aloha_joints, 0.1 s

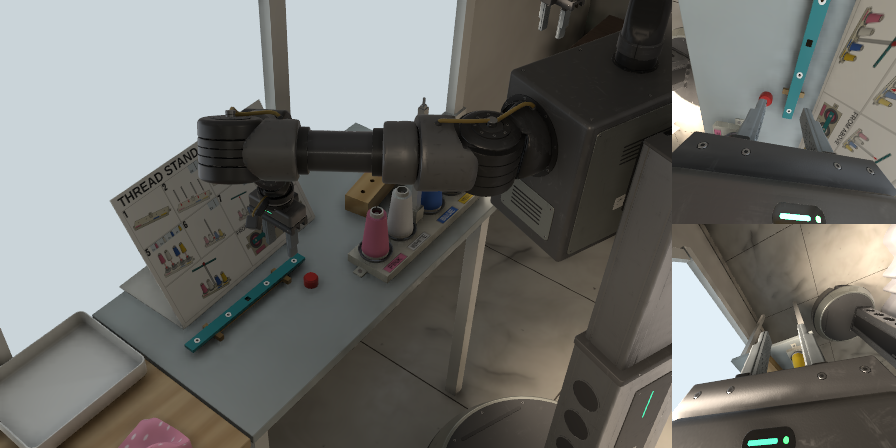R joints 120 37 -127 96 -70 21 -135, 549 -340 327, 0 0 -100, -99 -17 0, 38. L joints 94 61 -123 108 -59 -6 64, 430 431 129, 1 -4 -100, 94 33 -1, 48. Torso joints 804. Camera -676 965 1309, 63 -38 -68, -51 -86 0
[1.648, 1.067, -2.150, 1.892, -1.037, -0.097, 1.117, 0.43, 2.090, 0.652, -2.212, 1.679, -1.221, 0.369, -2.353, 0.35, 0.804]

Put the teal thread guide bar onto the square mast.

[1.563, 1.130, -2.125, 1.758, -1.001, -0.091, 0.945, 0.43, 2.091, 0.652, -2.211, 1.679, -1.221, 0.369, -2.353, 0.35, 0.804]
